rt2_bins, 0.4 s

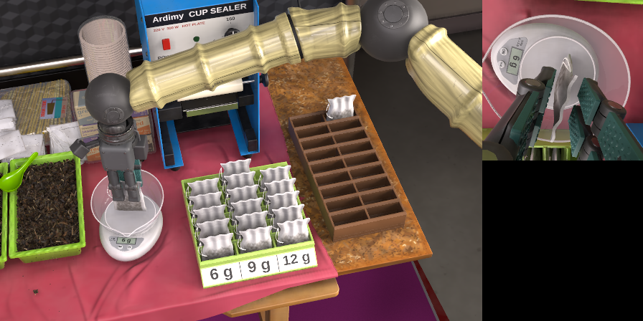R 922 -103 108, 1 0 -100, 43 -90 1, 26. Base. Camera 236 641 1274, 34 -58 -74, -88 -48 -2

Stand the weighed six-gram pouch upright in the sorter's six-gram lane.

0 127 127 129 129 127 128 239 128 128 128
